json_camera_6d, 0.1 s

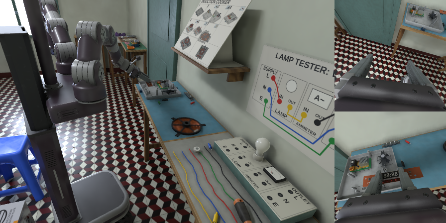R -132 -217 1330, 77 44 47, 24 48 -84, 46. L -605 -315 1457, 65 44 62, 42 47 -77, 94. Base. Camera 603, 5 -87 -49
{"right": {"position": [-0.132, -0.217, 1.330], "rotation": [0.593, -0.761, -0.262, 0.242, 0.479, -0.844], "gripper": 0.046}, "left": {"position": [-0.605, -0.315, 1.457], "rotation": [0.636, -0.762, -0.120, 0.420, 0.473, -0.775], "gripper": 0.094}, "base": [0.000, 0.000, 0.000]}

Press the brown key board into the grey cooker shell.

{"right": {"position": [-0.140, -0.227, 1.380], "rotation": [0.604, -0.758, -0.247, 0.266, 0.484, -0.834], "gripper": 0.036}, "left": {"position": [-0.604, -0.315, 1.457], "rotation": [0.635, -0.763, -0.120, 0.419, 0.472, -0.776], "gripper": 0.094}, "base": [0.000, 0.000, 0.000]}
